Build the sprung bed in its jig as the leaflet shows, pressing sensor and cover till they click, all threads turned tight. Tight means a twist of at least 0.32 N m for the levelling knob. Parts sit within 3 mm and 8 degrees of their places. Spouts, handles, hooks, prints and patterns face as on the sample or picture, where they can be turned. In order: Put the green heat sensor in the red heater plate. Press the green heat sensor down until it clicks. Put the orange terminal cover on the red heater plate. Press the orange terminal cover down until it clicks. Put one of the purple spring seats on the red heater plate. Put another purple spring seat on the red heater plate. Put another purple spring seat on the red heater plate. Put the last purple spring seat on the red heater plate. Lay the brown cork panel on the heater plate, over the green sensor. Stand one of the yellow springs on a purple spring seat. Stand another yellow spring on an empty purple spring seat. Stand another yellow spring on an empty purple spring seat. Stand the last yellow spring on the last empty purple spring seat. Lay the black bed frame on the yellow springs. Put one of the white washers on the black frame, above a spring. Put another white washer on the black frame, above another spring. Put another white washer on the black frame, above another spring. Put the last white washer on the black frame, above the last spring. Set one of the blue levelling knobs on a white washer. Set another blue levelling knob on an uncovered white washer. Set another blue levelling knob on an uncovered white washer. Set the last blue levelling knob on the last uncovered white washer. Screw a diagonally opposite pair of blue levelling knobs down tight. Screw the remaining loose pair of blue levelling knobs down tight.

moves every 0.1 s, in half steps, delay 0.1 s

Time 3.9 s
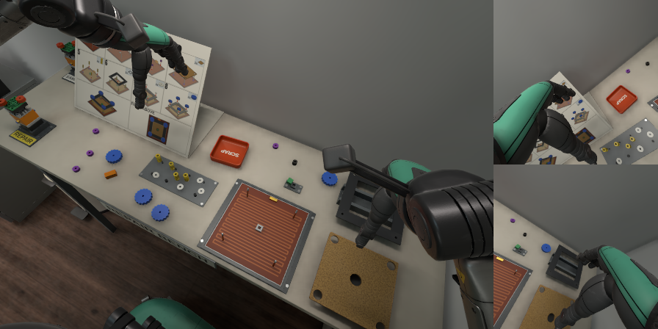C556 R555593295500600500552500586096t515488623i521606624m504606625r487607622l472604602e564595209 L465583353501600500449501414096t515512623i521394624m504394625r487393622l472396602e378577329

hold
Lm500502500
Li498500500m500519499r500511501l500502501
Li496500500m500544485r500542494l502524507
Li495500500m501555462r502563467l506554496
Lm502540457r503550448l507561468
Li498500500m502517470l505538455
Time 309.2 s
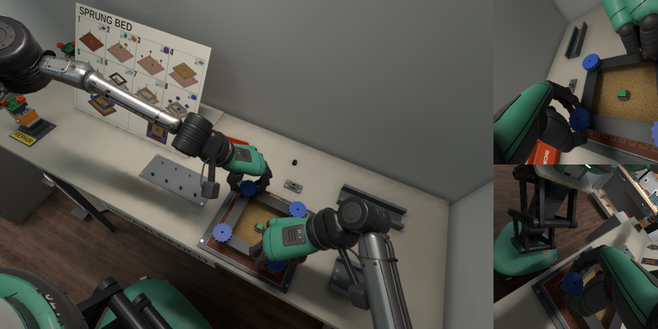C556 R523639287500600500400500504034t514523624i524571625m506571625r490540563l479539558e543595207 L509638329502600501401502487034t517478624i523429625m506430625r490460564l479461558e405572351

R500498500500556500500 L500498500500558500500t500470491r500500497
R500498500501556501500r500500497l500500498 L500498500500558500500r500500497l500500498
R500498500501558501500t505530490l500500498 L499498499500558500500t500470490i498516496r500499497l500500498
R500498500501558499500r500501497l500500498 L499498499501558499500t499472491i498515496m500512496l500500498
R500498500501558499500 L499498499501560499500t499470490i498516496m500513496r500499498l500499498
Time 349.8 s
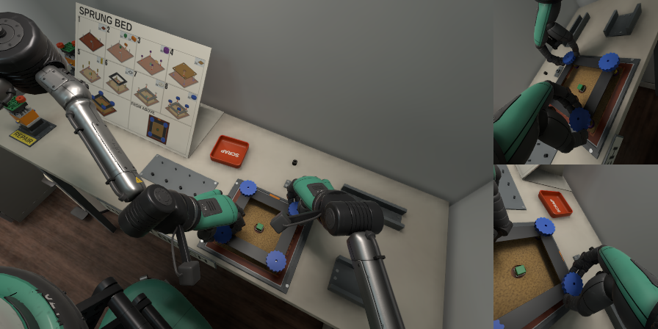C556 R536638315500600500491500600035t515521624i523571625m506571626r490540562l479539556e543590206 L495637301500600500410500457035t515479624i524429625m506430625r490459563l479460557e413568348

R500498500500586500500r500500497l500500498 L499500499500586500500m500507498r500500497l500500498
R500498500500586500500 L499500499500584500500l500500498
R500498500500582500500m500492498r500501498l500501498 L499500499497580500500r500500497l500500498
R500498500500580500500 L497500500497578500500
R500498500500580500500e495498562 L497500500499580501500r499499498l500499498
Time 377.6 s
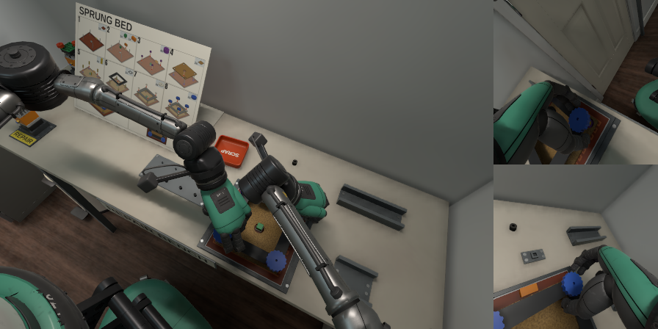C556 R536638315500600501597500525050t515514624i524579625m506579625r490541563l478540556e541581228 L496638301501600500442501582049t515486624i524422625m506421625r490460563l478460556e407582352

R500498497500432500500t500501500l500500502e509494442 L499500499501432501500
R500498497500422500500r500499501 L499498499500422500500l501500502
R500498497500422500500 L499498499500422500500r500500501e493452493
R500500500501422501500 L499500499500422500500e502480496
R501500501501420501500l500499501 L500500500500418500500
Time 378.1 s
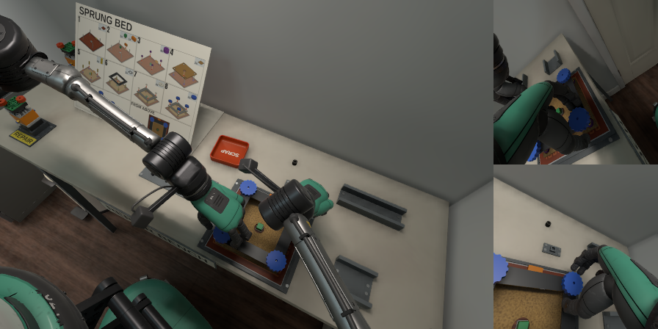C556 R536638315500600499567501574049t515515624i524579625m507579625r490540566l478540559e543580214 L495638301500600500408500538050t515486624i524421625m506421625r490460566l479460559e402571352

R500500500501416501500 L503498500500416500500
R500498500503414500500 L503498500501414499500l500501500
R503498500503416500500 L501498499501414499500
R503498500501416501500 L500500500500414500500e568496473
R500498500501414501500e500514524 L500500500500414500500
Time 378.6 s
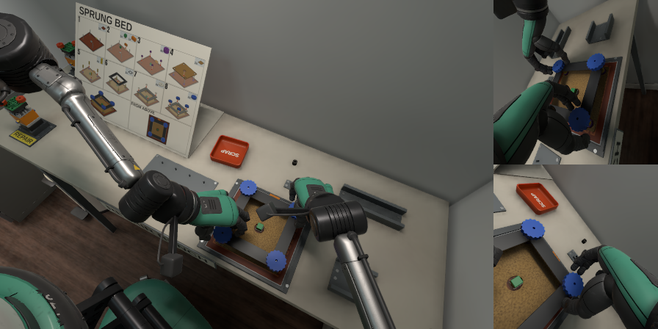C556 R536638315500600500498500600049t515515624i524579625m507579625r490540566l478539560e543583207 L495638301501600500407501464050t515486624i524421625m506421625r490460566l479461559e411570349

R500500500500412500500 L500500500501414501500
R501494501501414499500 L500498500501414501500
R497504500500414500500 L499504499500414503500e570506455
R499500501501422501500 L500500500500422503500
R500500500500438500500 L500500500500438503500
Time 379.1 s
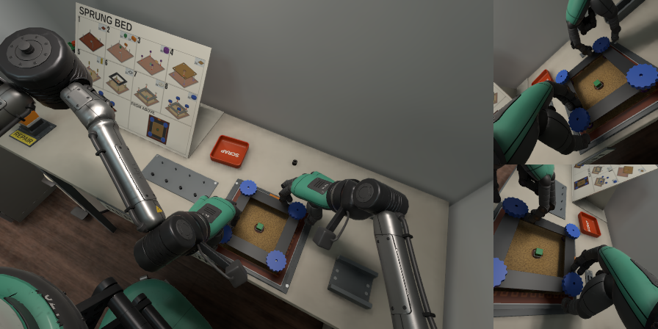C556 R537638315500600500428500570049t515515624i524579625m507579625r490540566l478539560e543588218 L496638301501600500459500409050t515486624i524421625m506421625r490460566l479461559e429569339

R500498500500460500500 L499500499500460500500
R497498500500482500500e496494520 L497500497500482500500e510498488
hold
hold
hold
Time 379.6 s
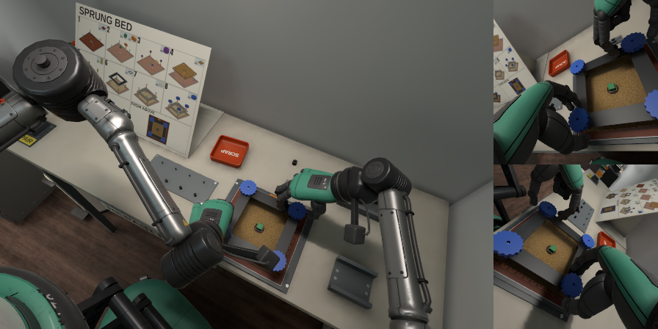C556 R536638315499600501410499543049t515515624i524579625m507579625r490540566l478539560e541588227 L495638301501600500490500400050t515486624i524421625m506421625r490460566l479461559e435570334

Rt500505500i500495500m500495500 Lt500495500i500505500m500505500
R501500501
Rt500505500i500495500m500495500 L500500500t500495500i500505500m500505500
R500498500500504500500t500504500i500495500m500495500 L500500500500504500500t500496500i500505500m500505500
R500498500500522500500t500499500i500495500m500495500 L500500500500522500500t500496500i500505500m500505500
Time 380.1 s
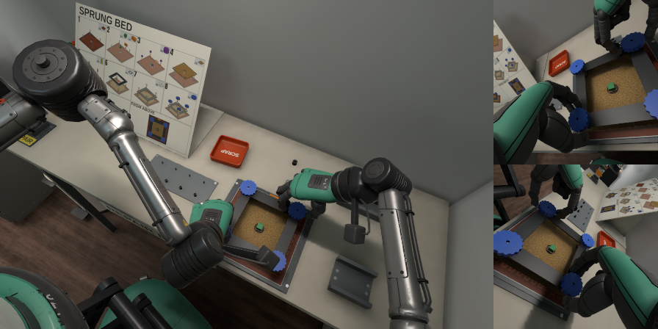C556 R537638315499600500410499544040t515519625i524574625m507574625r490540566l478539560e541588227 L495638301501600500490500401040t515481624i524426625m506426625r490460566l479461559e435570334

R500498500500542500500i500495500m500494500 L497500500500544500500t500499500i500502500m500500501
R499498499500554500500t501507499i499497499m500497499 L497500500500554500500t500489498i499504499m500504499r500500499l500499499
R499500499500556500500t502520496i499492498m499492497r500501498l501501498 L499500499500556500500t501477494i498510497m500509496r500500497l500500498
R501500499500556500500t503531491i498487496m499487494r500500497e505484452 L500500500500554500500t501472491i498514496m499513495l501500497e459488524
R500498500500556500500t503531490i498486496m499485494r500500497l501501497 L500500500500554500500t501476493i499513497m500511496r500500497l501499497
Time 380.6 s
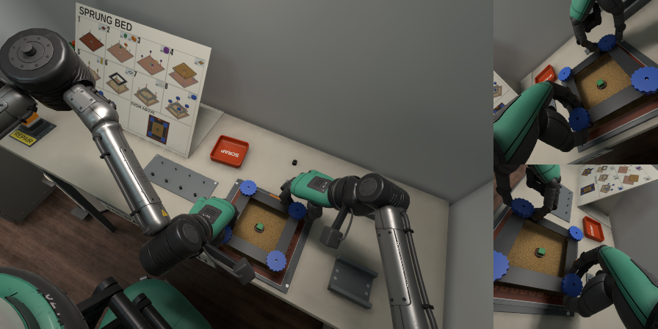C556 R536638315499600500431499573035t515520624i524570625m507571626r490540565l478539559e543588217 L495638301500600500455500411035t516478624i524428625m506429625r490460565l479461558e429569339

R500498500500556500500t502522494i498489497m500488496r500500497 L500498500500556500500t500481495i499511498m500509497r500500497l501499497
R500498500500556500500t502520495i499490498m500489496r500500497l500500498 L500498500499556499500
R500498500500556500500r500500497l500500498 L500498500499554499500r500500497l500500498
R500498500500556500500r500500497l500500498 L499498499500554500500l500500498e452496522
R500498500500556500500 L500498500500556500500r499500497l500500498
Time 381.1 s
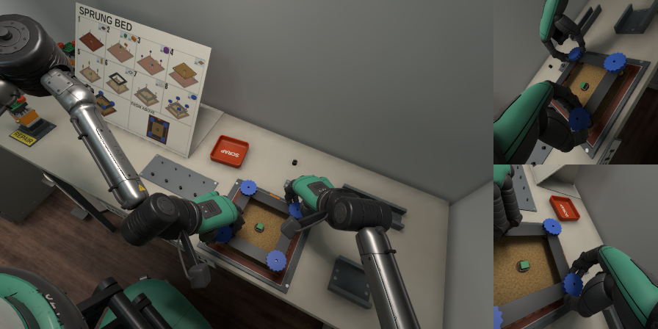C556 R536638315500600500475500597034t514521624i524570625m507571625r490540561l479540555e543584208 L495638301501600500417501444034t515478624i524428625m506429625r491460560l479460554e417568346

R500498500500556500500r500501497l500501498e499480496 L500498500500556500500
R500498500500556500500 L500500500500554500500r500499498l500499498
R500498500500556500500t505522494i498490497m499488496l500501498 L500500500500554500500
R501498499500556500500t506525493i498489497m499486495r499501499l500501498 L499500499499556501500
R501498499500556500500t506528491i498487496m499485494 L499500499499556501500r499499499l500499499
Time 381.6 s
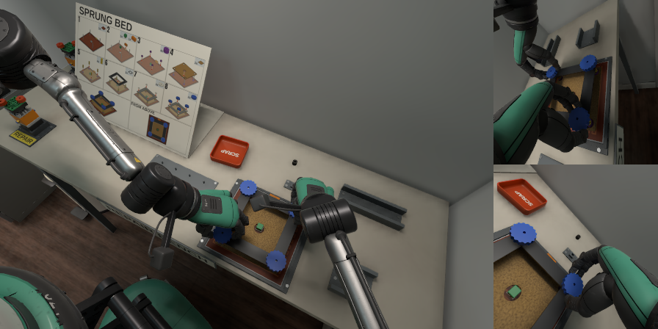C556 R536638315500600500525500597034t513521624i524569625m507571625r490541557l478541552e543580207 L495638301501600500400501491034t515478624i524428625m506429625r490459557l479459551e406568350

R500498500500558500500t506530491m499484494r500501499 L500500500499556501500e483498505
R500498500500558500500r500502499e499490537 L500500500500556500500
R500498500500556500500t507530491i497487496 L500498500501556499500t501479494r500498499
R501498499499556499500 L500498500500556500500t500481495
R501498499499556501500 L500500500500556500500
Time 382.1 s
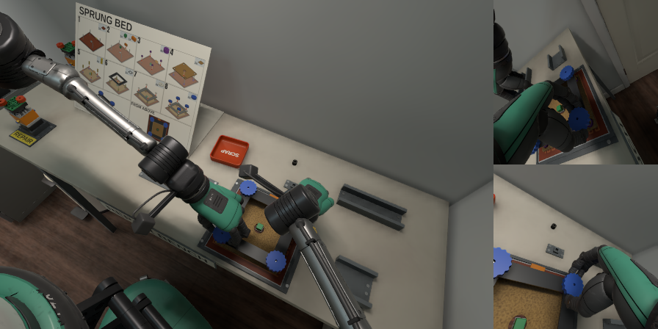C556 R536638316500600501569500572033t512521624i525569625m507571625r490543556l478542551e543579214 L495638301501600500409501541034t515478624i524428625m506429625r490458556l478458551e402570352

R500498497499556501500 L499498499500556500500
R500498497500558500500e489492553 L499498499500556500500t500479494
R499500499499554499500 L499498499500554500500t500481495
R499498499499534499500t509530490 L499498499499534499500
hold
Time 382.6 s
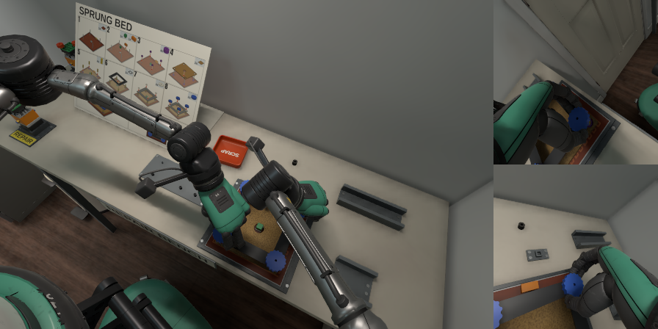C556 R537638316500600501595500530033t512522624i524569625m507571625r490543556l478542551e541578227 L495638301500600499439501580034t515478624i524428625m506429625r490457556l478458550e406581352

R499498496 L500498497501502499500
hold
Rt508523494i498490498m498487496 Lt501485497i499508498m500507498
Rt503508499i499496499m499495499 Lt500495499i500503499m500502499
Rt500499500i500501500m501500500 Lt500501500i500499500m500499500
Rt500499500m501501500 Lt500501500i500498500m500499500
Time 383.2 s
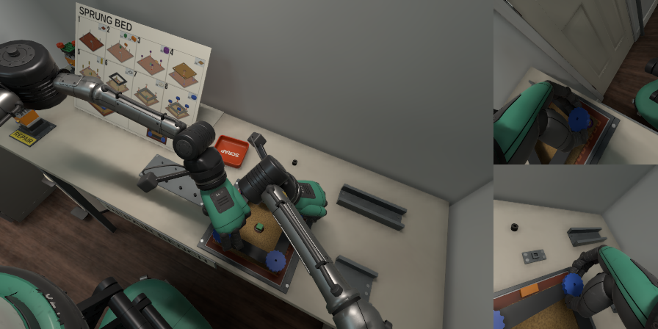C556 R537638316500600500597500525035t512521624i524570625m507572626r490543556l478542551e541578228 L496638301501600499444501583036t515479624i524428625m506429625r490457556l478458550e407582352

Rt500498500i500501500m500501500 Lt500501500i500498500m500498500
Rt500498500i500502500m499502500 Lt500501500i500498500m500497500
Rt501495500i500505500m499505500r500499501l500499501 Lt500505500i500495500m500494500r500501501l500501501
Rt502495500i499508500m499506499r500499502 Lt500505500r500501502l500501503
Rt503497500i499506500m500503499r500498506l501498505 Li499497500r500502506l501503504
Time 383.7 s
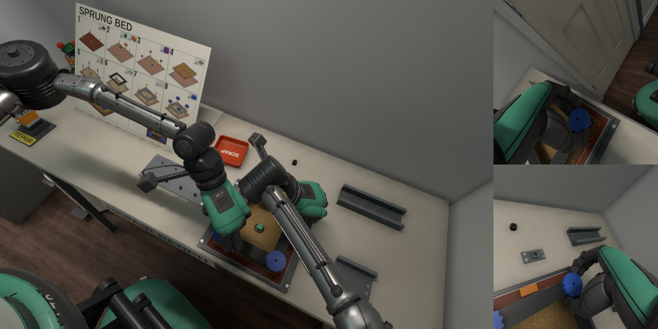C556 R537638315500600500597500525044t512516624i525575625m507577626r490543556l478541551e541578228 L496638301501600499444501583045t515483624i524423625m506423625r490457556l478459551e407582352

Rm500501500r500499504l501499503 Lt500501500r500501504l501502506
R500500500500498500500r500499507l501499505 L499500501500498500500r500501506l500501503
R500500500500488500500t501500500r500499505l500499504 L499500501501488501500r500501505l500500502
R500500500500474500500r500499503l500499504 L500500500501474501500l501500502
R499498499500452500500r500500502 L501498499500450500500l501500502e480460502
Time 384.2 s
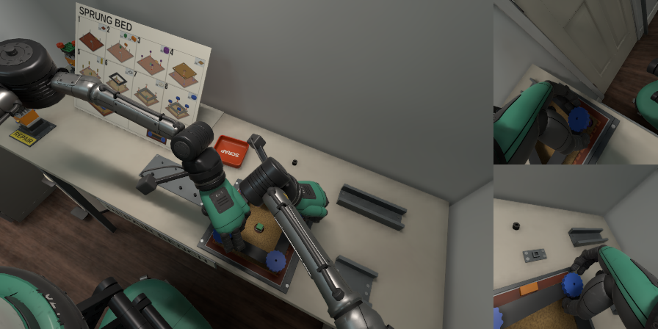C556 R537638315500600500595500530049t514515624i524579625m507579626r490540565l478539558e541578227 L495638301500600500439500579049t515485624i523422625m506422625r490460564l478461557e406581352

R499498499501432501500r500500501 L499498499500430500500r500500501
R499498499501424501500e508500435 L499498499500424500500l500500502
R501498499500424500500 L499500499500424500500i500499500e493458493
R501498499501422499500 L500500497500422500500e504484496
R500500500501418501500 L500500500500418500500
